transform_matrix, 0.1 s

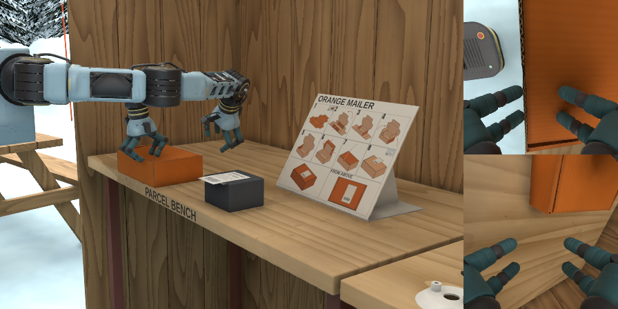R 646 -200 980, 21 52 -83, -3 85 53, 57, tips 19 -37 119, 19 36 119, -19 37 119, -19 -37 119. L 480 -53 927, 15 -2 -99, 98 -11 15, 40, tips 19 28 112, 19 -28 113, -19 -29 113, -19 28 112. Base. Camera -465 -1451 1289, 67 72 -20, 73 -68 0
right matrix: -0.978 -0.029 0.207 0.646 0.085 0.850 0.520 -0.200 -0.191 0.526 -0.829 0.980; gripper: 0.057; thumb: 0.019 -0.037 0.119; index: 0.019 0.036 0.119; middle: -0.019 0.037 0.119; ring: -0.019 -0.037 0.119
left matrix: 0.108 0.983 0.148 0.480 0.994 -0.107 -0.018 -0.053 -0.002 0.149 -0.989 0.927; gripper: 0.040; thumb: 0.019 0.028 0.112; index: 0.019 -0.028 0.113; middle: -0.019 -0.029 0.113; ring: -0.019 0.028 0.112
base: 0.000 0.000 0.000

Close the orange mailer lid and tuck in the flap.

right matrix: -0.976 -0.061 0.209 0.644 0.053 0.864 0.501 -0.202 -0.211 0.500 -0.840 0.981; gripper: 0.041; thumb: 0.019 -0.025 0.109; index: 0.019 0.025 0.109; middle: -0.019 0.025 0.109; ring: -0.019 -0.025 0.109
left matrix: 0.108 0.985 0.136 0.478 0.994 -0.108 -0.013 -0.053 0.002 0.137 -0.991 0.928; gripper: 0.053; thumb: 0.019 0.038 0.119; index: 0.019 -0.038 0.120; middle: -0.019 -0.039 0.120; ring: -0.019 0.038 0.119
